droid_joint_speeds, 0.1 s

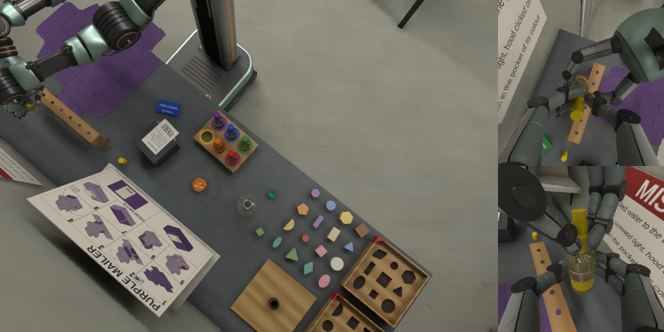R joints 31 -6 77 39 -69 18, 695 -42 222, 53 66 -54, 85 -44 29, 31, tips 0 -23 144, 12 25 146, -12 24 147. L joints 64 -17 39 14 -92 33, 692 -25 266, 10 -40 -91, -96 -29 2, 8, tips 0 12 145, 12 -6 144, -12 -20 146. Torso joints 843. Base. Camera 554 746 1303, -13 -10 -99, -63 78 0

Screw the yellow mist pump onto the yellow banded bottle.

[0.00, 0.00, 0.00, 0.00, 0.00, 0.00, 0.88, 0.000, 0.000, 0.000, 0.000, 0.000, 0.000, 0.000, 0.000, 0.000, -0.14, 0.00, 0.26, -0.01, -0.07, -1.21, 1.00, 0.000, -0.012, -0.001, 0.000, 0.000, 0.000, 0.000, 0.000, 0.000, 0.000, 0.000, 0.000, 0.00]
